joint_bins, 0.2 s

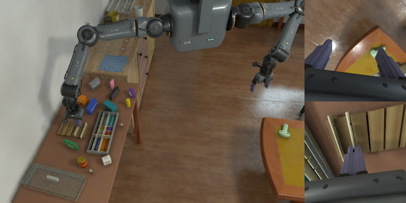R joints 28 94 -72 74 -48 15 -84, 227 -735 723, 0 0 -100, -35 -94 0, 1. L joints 66 97 -108 136 -56 -27 129, 187 399 746, 0 0 -100, -14 99 0, 94. Torso joints 580. Base. Camera 1256 -470 1974, -66 11 -74, 19 98 -2

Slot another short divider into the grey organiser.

133 143 131 145 122 131 142 1 128 128 128 128 128 128 128 255 128 128 128 128
